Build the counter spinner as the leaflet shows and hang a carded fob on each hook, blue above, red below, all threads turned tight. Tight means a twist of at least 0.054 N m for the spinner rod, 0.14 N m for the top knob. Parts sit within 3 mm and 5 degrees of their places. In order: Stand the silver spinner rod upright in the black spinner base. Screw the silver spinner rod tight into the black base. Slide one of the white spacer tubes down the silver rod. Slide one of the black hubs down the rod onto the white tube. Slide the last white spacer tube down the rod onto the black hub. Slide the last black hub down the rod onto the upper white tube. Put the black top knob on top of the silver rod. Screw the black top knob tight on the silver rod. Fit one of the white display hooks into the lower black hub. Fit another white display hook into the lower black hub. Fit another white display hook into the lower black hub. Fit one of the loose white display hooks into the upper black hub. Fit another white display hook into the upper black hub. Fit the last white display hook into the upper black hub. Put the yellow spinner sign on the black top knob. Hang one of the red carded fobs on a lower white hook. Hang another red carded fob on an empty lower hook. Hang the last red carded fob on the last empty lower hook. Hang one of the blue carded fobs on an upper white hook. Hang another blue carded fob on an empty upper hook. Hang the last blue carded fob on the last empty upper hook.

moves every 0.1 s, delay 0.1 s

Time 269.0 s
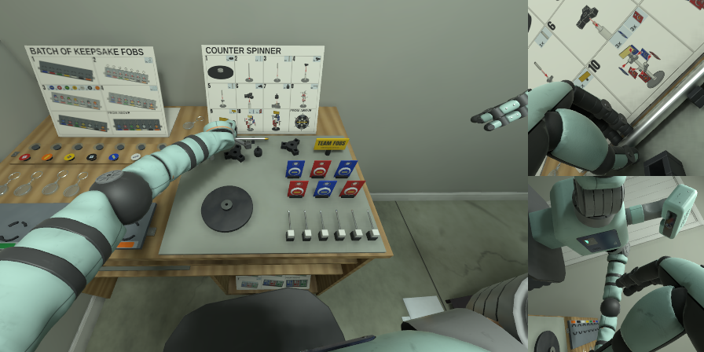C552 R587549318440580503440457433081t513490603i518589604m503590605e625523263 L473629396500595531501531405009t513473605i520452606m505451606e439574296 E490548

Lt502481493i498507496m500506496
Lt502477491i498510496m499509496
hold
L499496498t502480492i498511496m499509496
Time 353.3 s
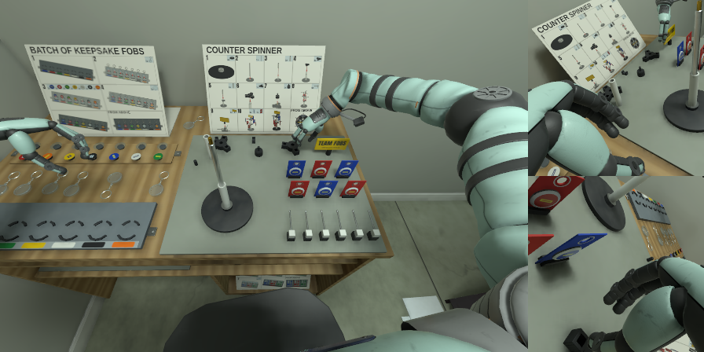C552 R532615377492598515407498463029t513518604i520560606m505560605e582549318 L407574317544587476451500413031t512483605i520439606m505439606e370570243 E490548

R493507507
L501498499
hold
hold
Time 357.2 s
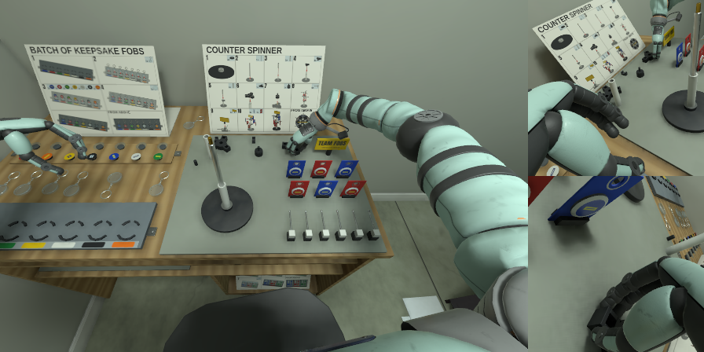C552 R530630380494599516407500464015t513524604i520552605m506553605e572559319 L407574317544586475451500413031t512483605i520439606m505439606e370570243 E490548

R501484498
R497475494500498501500
R490469485500495501500
R483464477500493500500
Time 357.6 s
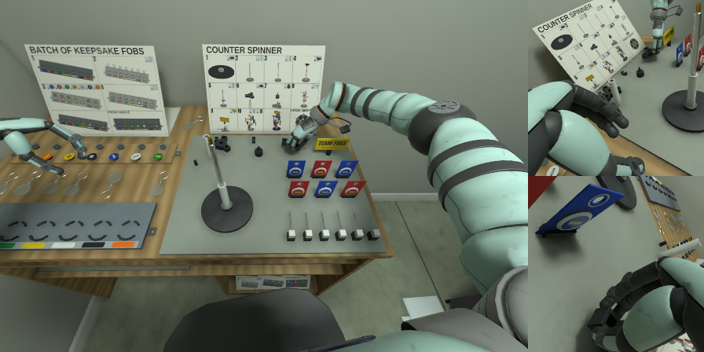C552 R528621378493598516408500461015t513524604i520552605m505552605e578552319 L407574317544586475451500413031t512483605i520439606m505439606e370570243 E490548

R478459470500491500500
R475457467499489500500
R474457466499489500500
R474457465499489500500
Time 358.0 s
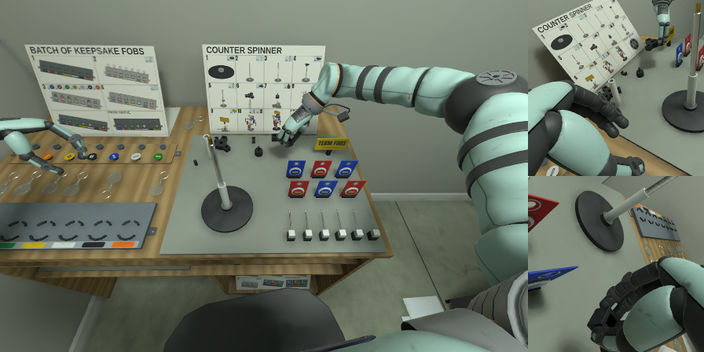C552 R517603365491598515414501448015t513524604i520552605m505552605e583539318 L407574317544586475451500413031t512483605i520439606m505439606e370570243 E490548

R474458465499488500500
R473459464499488501500
R472460464499488501500
R473459464499488500500
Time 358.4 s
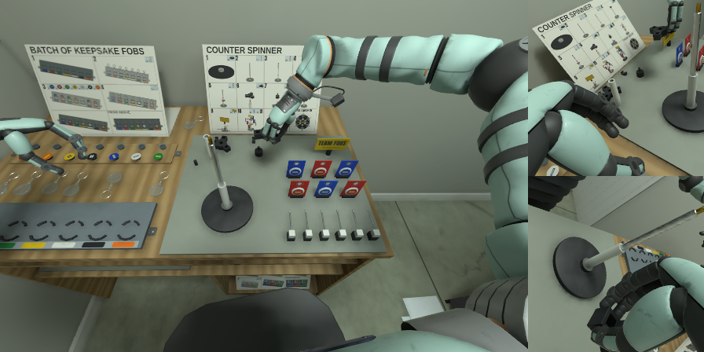C552 R505585350489598513425500434015t513524604i520552605m505552605e582528316 L407574317544586475451500413031t512483605i520439606m505439606e370570243 E490548

R474457465499489500500e484475499
R474456467499489500500
R475455467499489500500
R475460467500489501500
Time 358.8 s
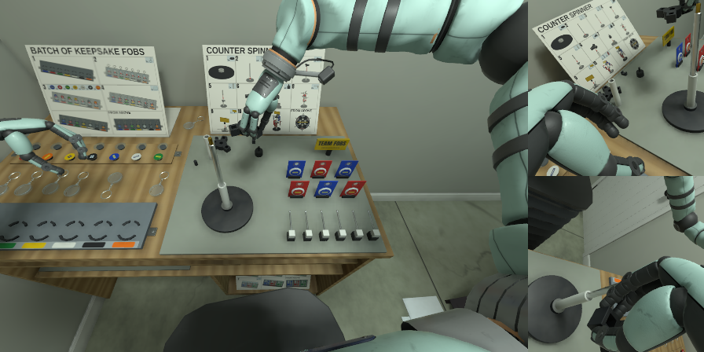C552 R494567335487599511437500423015t513524604i520552605m505552605e575517315 L407574317544586475451500413031t512483605i520439606m505439606e370570244 E490548

R474469465500488501500
R476481468499489500500
R481493474499492500500
R489500484500495501500
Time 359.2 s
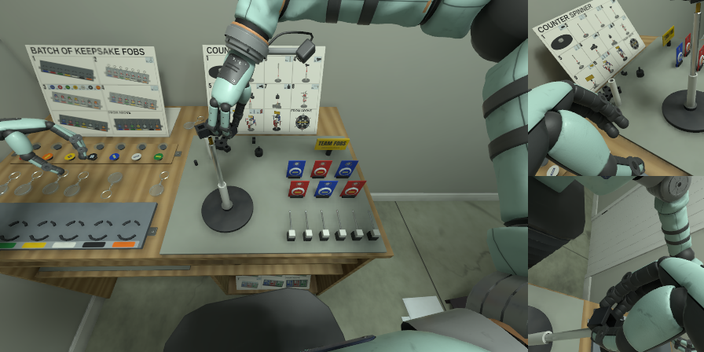C552 R483558322486599508449500414015t513524604i520552605m505552605e567513315 L407574317544586475451500413031t512483605i520439606m505439606e370570244 E490548

R496500493
hold
hold
hold
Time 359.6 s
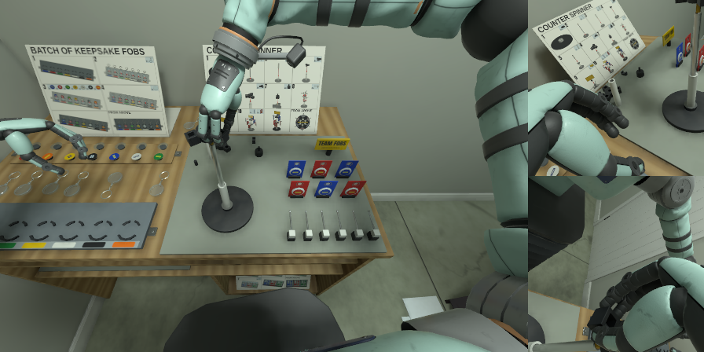C552 R481559320485598508451500413015t513524604i520552605m505552605e566513315 L407574317544586475451500413031t512483605i520439606m505439606e370570244 E490548

hold
hold
R502499499
hold
hold
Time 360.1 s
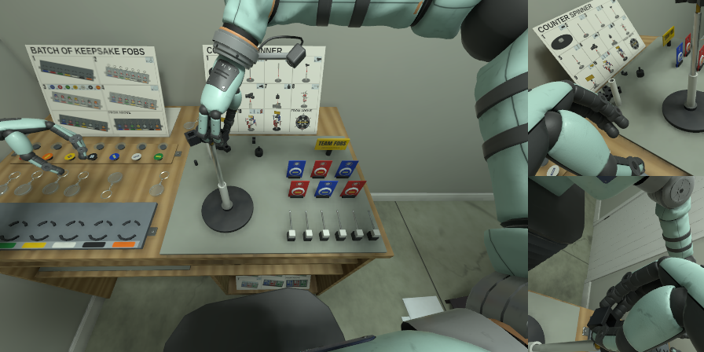C552 R482559320485598508451500413015t513524604i520552605m505552605e566513316 L407574317544586475451500413031t512483605i520439606m505439606e370570244 E490548

hold
hold
R501499499501501502500
R502501499502503503500
R502505499
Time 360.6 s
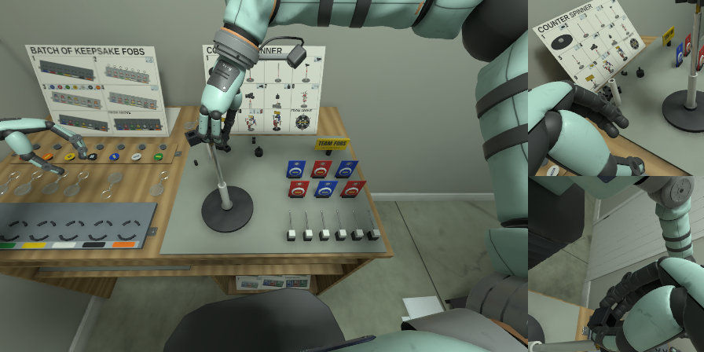C552 R482559320483598509450500413015t513524604i520552605m505552605e568513315 L407574317544586475451500413031t512483605i520439606m505439606e370570244 E490548

R502509499
R501506499500500501500
R501501499
hold
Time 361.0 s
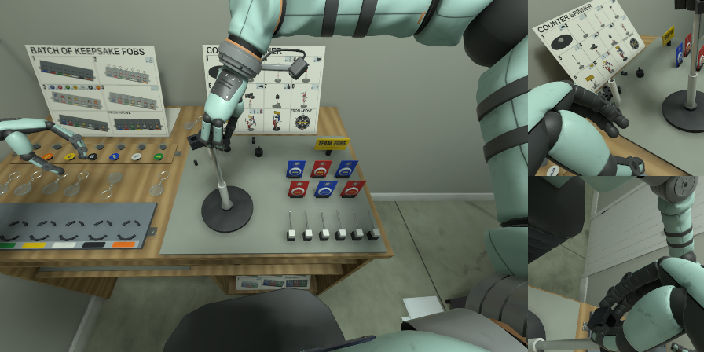C552 R481562320482598510449500414015t513524604i520552605m505552605e568515316 L407574317544586475451500413031t512483605i520439606m505439606e370570244 E490548

hold
hold
R501502499
R501506499501500501500
R502512499
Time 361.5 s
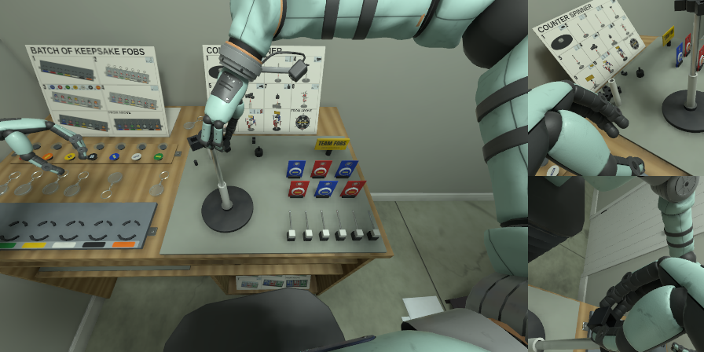C552 R482564320481598511449500414015t513524604i520552605m505552605e569516316 L407574317544586475451500413031t512483605i520439606m505439606e370570244 E490548

R502517499
R501527499
R501537498
R502541499
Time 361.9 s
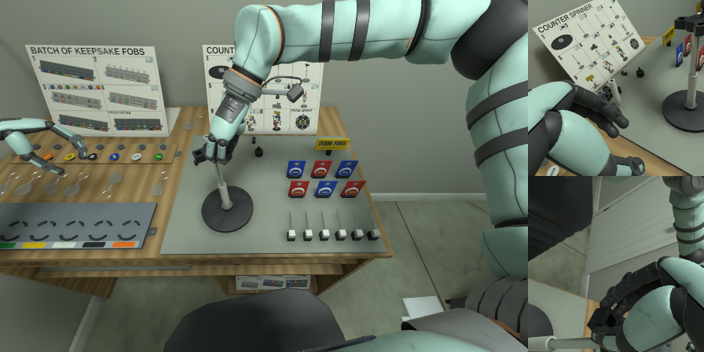C552 R481576320481598511449500414015t513524604i520552605m505552605e569522318 L407574317544586475451500413031t512483605i520439606m505439606e370570244 E490548

R502541499
R502539499
R501535499
R501526498
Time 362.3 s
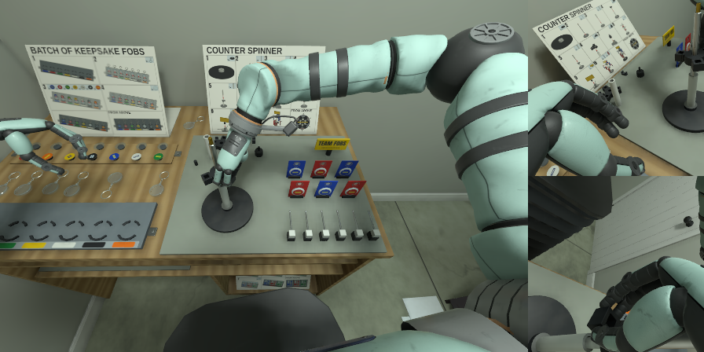C552 R482594320481598511449500414015t513524604i520552605m505552605e567531321 L407574317544586475451500413031t512483605i520439606m505439606e370570243 E490548

R502516498
R502507499
hold
hold
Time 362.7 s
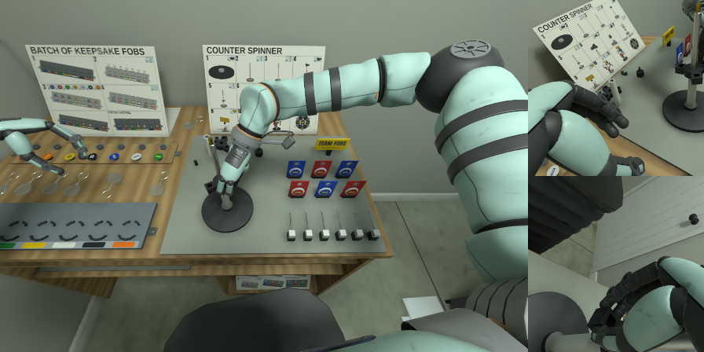C552 R482599320481598511449500414015t513524604i520552605m505552605e567534321 L407574317544586475451500413031t512483605i520439606m505439606e370570243 E490548

hold
Rt501508498i499496499m500497499 L507505509498497497500i500499500m500499500
Rt501500500i500499500m500499500 L514512520496495493500
Rt500499500i500501500m500501500 L520519531495492489500
Rt500499500i500502500m500502500 L525524540494489486500
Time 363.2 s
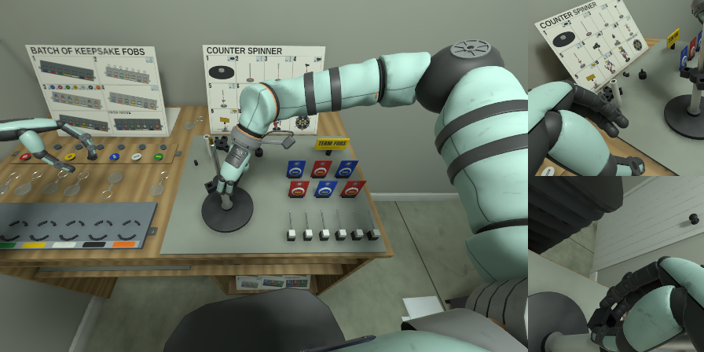C552 R482599320481598511449500414017t513523604i521552605m505553605e567534321 L411578323551582474455500411031t512483605i520439606m505438606e374575250 E490548

Rt500498500i500503500m500503500 L528527543494488485500
R501496499t500498500i500503500m500503500 L530528544495487484500
R503487497t500495500i500506500m500506500 L530529544496487484500
R508477496500501500500t500497500 L529529543497487484500e538527526
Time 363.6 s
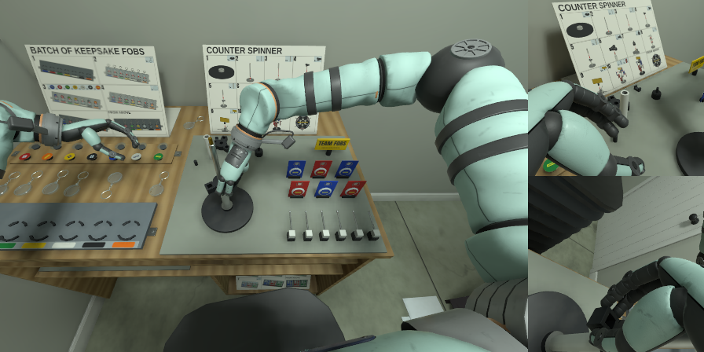C552 R482598320481598511449500414022t513521604i521555605m505556605e568532321 L424589343573564478471500404032t512483605i520438606m505438606e386586261 E490548

R523475496499504499500 L530528543497487483500e541524525
R539478497499508499500 L530529543498487483500
R551484498498512498500 L529528541499487485500
R558487499497514497500 L528525538499488486500
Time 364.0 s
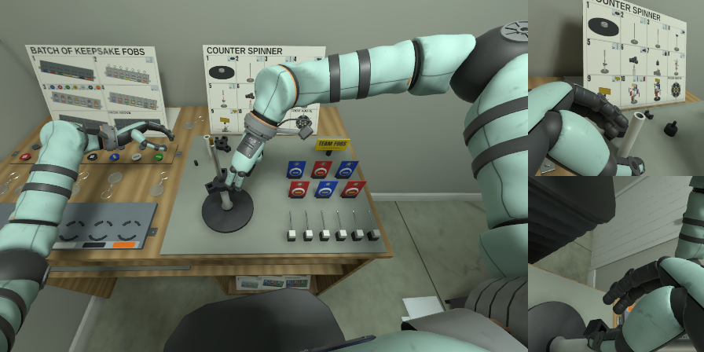C552 R494588319483598512441500419029t513518604i521560605m505560605e584526315 L436602362590542490489500401032t512483605i520438606m505438606e403594272 E490548

R561487499497515497500i499501500 L526522529500490489500
R561488499497515498500e550490463 L524519520500493493500
R560488498496515497500 L522515510500496496500
R559487498496515497500 L521511502
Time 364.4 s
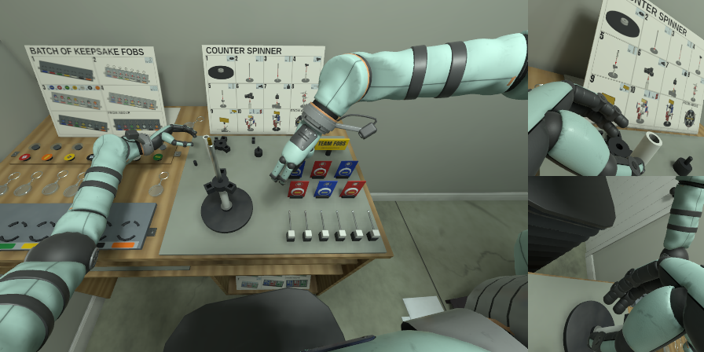C552 R520583319488599511424499435030t513518604i520561605m505561605e606521298 L447611374596528500500499400032t512483605i520438606m505438606e415594279 E490548

R559488499497515497500 L518508499
R560488499497515497500 L515504499
R560488499496515497500 L508501499
R560488499496515498500
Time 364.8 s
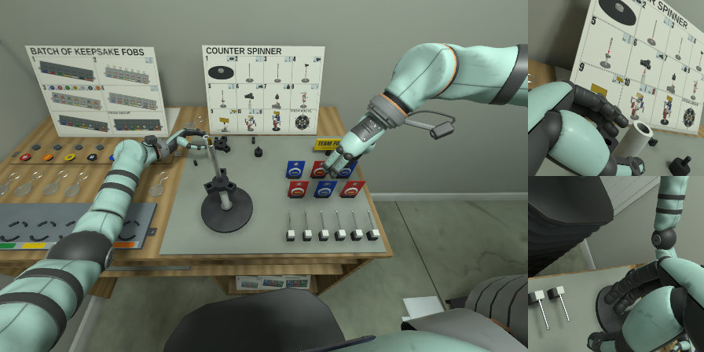C552 R546578319494599509411498454030t513518604i520561605m505561605e621522277 L454614375596527500501500400032t512483605i520438606m505438606e418596279 E490548

R559488500497515498500
R559488500497515497500
R558488499496515497500
R557488499496514498500
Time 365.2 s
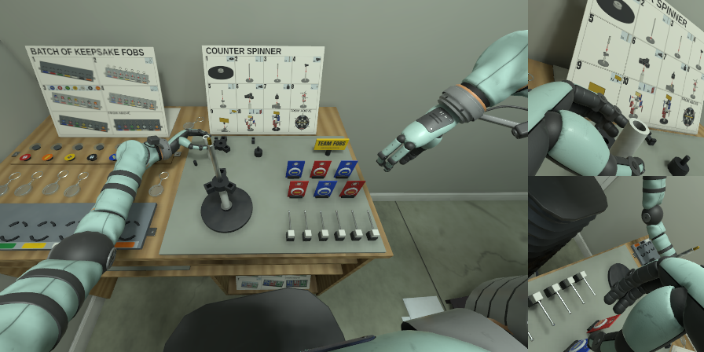C552 R572574319497600505403499475030t513518604i520561605m505561605e627523259 L454615375596528501501500400032t512483605i520438606m505438606e418596279 E490548

R553489499497513498500e504505479
R546490499497512498500
R536491499498509498500
R527493499498507498500
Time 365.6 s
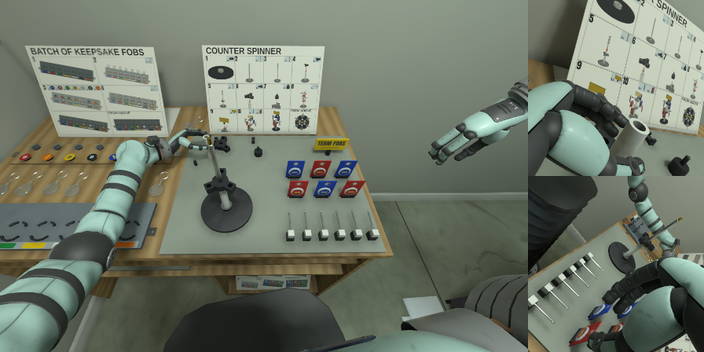C552 R594570319499600501400499494030t513518604i520561605m505561605e628524251 L454614375596528501501500400032t512483605i520438606m505438606e418596279 E490548

R515496499499504499500
hold
hold
hold
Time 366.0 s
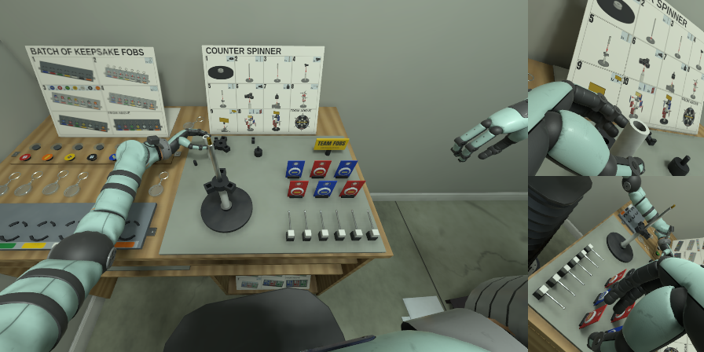C552 R600569319500600500400500499030t513518604i520561605m505561605e628524250 L454614375596528501501500400032t512483605i520438606m505438606e418596279 E490548

hold
hold
R498498499 L499498498
L498498498
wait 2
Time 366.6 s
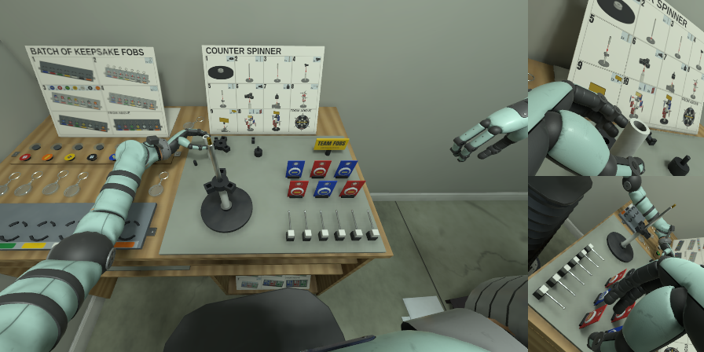C552 R599569319500600500400500499030t513518604i520561605m505561605e628524250 L454614375596528501501500400032t512483605i520438606m505438606e418596279 E490548

hold
L500497498t500494500i500508500m500506500
L501497498501500499500
L500497499i500508499m500506500
L499498499t500495500i500508499m500506499
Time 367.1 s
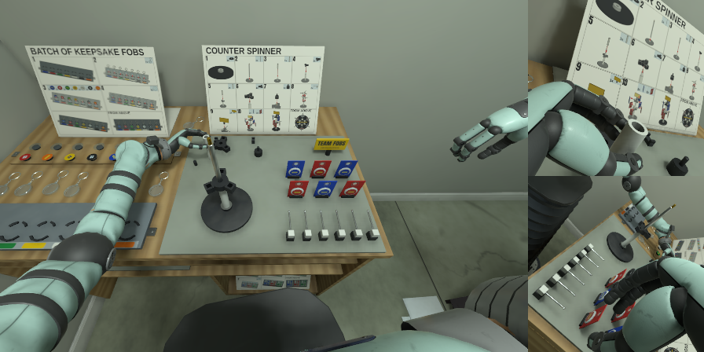C552 R599569319500600500400500499030t513518604i520561605m505561605e628524250 L454614375596527501501500400020t512477605i520446606m505444606e418597279 E490548

Lt500496500i500507500m500506500
Lt500501500i500501500m500506500
Lt500497499i499502499m500501499
Lt501491498i499504498m500501498
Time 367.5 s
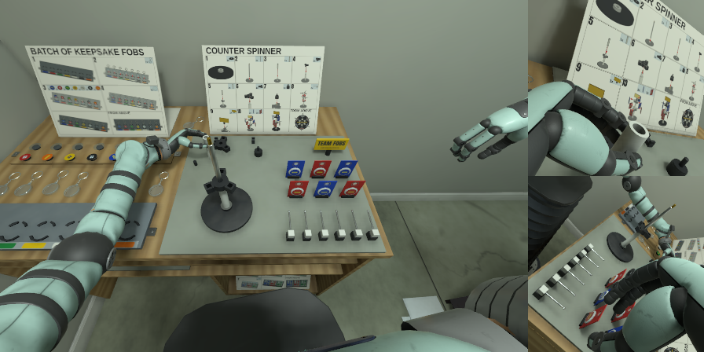C552 R599569319500600500400500499030t513518604i520561605m505561605e628524250 L454614375596527501501500400017t512478605i520449606m505448606e418597279 E490548

Lt501486496i499505498m500502498
Lt501486496i499506498m500504498
Lm500505498
L500497498t501489497i499507498
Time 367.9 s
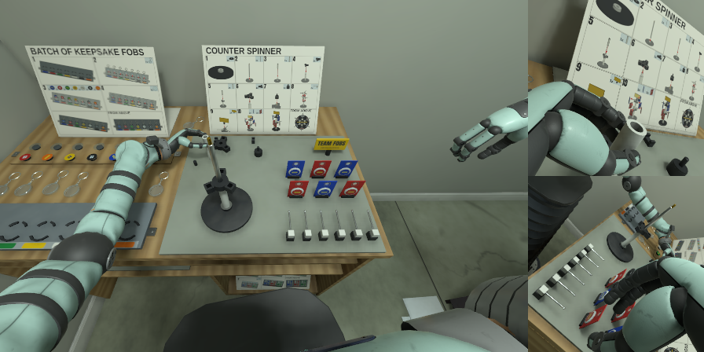C552 R599569319500600500400500499030t513518604i520561605m505561605e628524250 L454614375596527501501500400014t513475604i520449606m505447605e418597279 E490548

L500489498
L499480498
L501473493500501500500
L505469485500503500500
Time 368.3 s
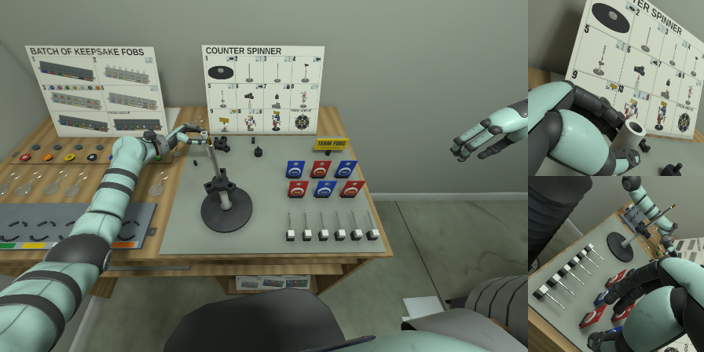C552 R599569319500600500400500499030t513518604i520561605m505561605e628524250 L454607374596527500500500400014t513475604i520450605m506447605e415597277 E490548

L509462475500505499500
L511456468500507499500
L512454465500507500500
L512454465500508499500
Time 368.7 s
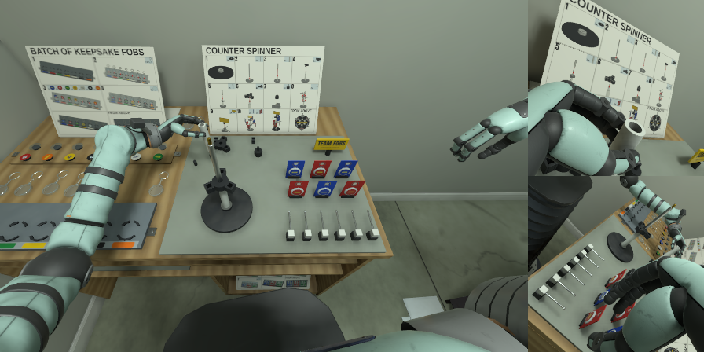C552 R599569319500600500400500499030t513518604i520561605m505561605e628524250 L459589361596528493493500400014t512475604i520450605m506447605e406598271 E490548

L513454465500508499500
L513453466500508499500
L511452467500508499500
L510450469500507499500
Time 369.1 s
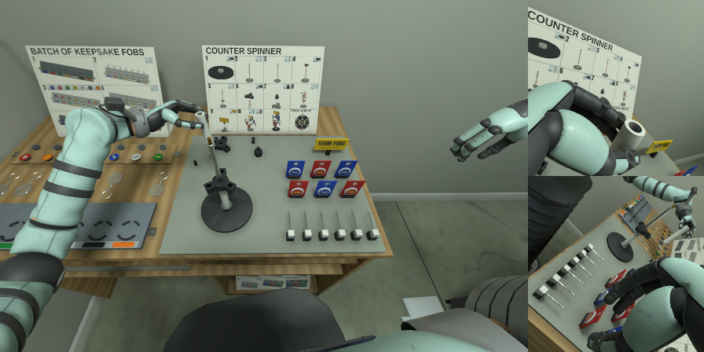C552 R600569319500600500400500499030t513518604i520561605m505561605e628524250 L465569347595527483482500402014t512475604i520450605m506447605e398593269 E490548

L509448473500506499500
L508447476501506499500
L509450473501507499500
L511459470500507500500e493480509
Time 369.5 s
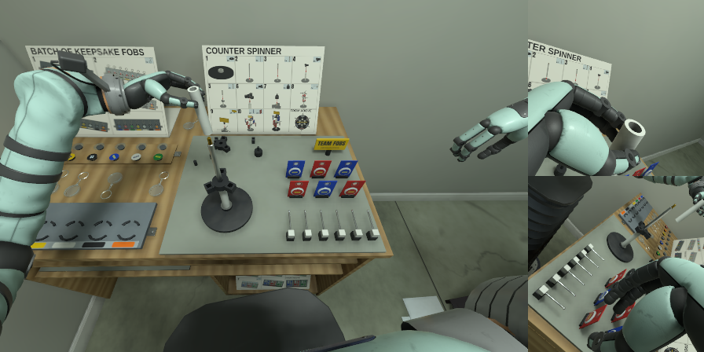C552 R600569319500600500400500499030t513518604i520561605m505561605e628524250 L470548335593527475474501404014t512475604i520450605m506447605e392582273 E490548

L510477472500506500500
L508494477500505499500
L504500486
hold
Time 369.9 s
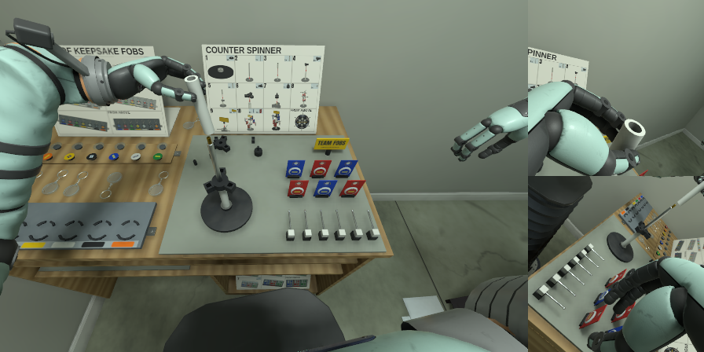C552 R600568319500600500400500499030t513518604i520561605m505561605e628524250 L473542325591527469467500405014t512475604i520450605m506447605e390580273 E490548

L499499498500501500500
hold
hold
L500499499500500504500
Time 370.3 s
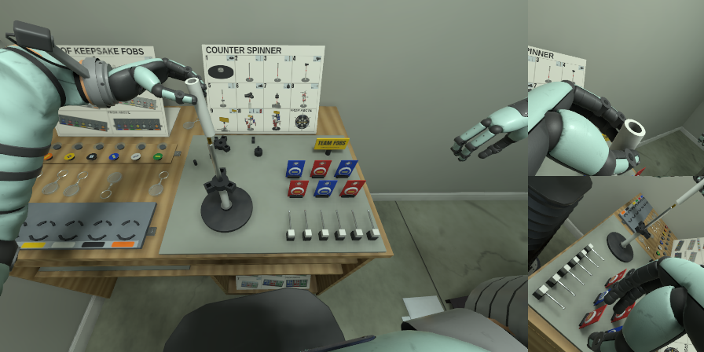C552 R600568319500600500400500499030t513518604i520561605m505561605e628524250 L473542325591527468467500406014t512475604i520450605m506447605e390580273 E490548

L500501498501500507500
L500505498501500505500
L499509498
L499506498
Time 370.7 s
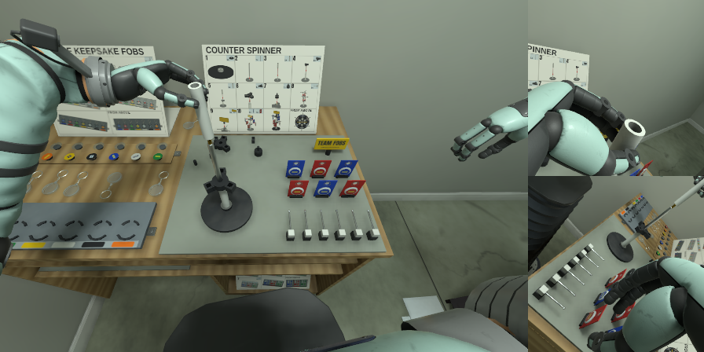C552 R600568319500600500400500499030t513518604i520561605m505561605e628524250 L474545325589533468467499406014t512475604i520450605m506447605e389578273 E490548

hold
L499499499
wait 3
L499502498500500501500
L499506498
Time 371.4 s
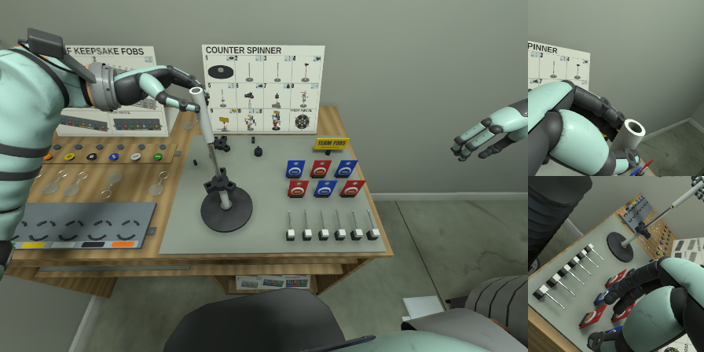C552 R600568319500600500400500499030t513518604i520561605m505561605e628524250 L474546325589534468467499406014t512475604i520450605m506447605e389579273 E490548

L500509498
L500514498
L499523498e505519490
L499532498e507524487
